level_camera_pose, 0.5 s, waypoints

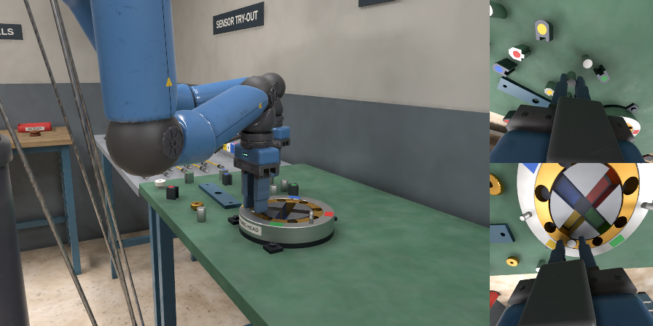R 22 272 798, 0 100 0, 55 0 -84, 29. L 68 268 1059, 1 100 0, 80 0 -60, 19. Base. Camera 1188, 0 23 97, 100 0 0
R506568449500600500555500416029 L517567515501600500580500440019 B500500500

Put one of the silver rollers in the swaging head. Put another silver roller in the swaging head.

R501564443500600500558500419029 L519560495500600500563500422000
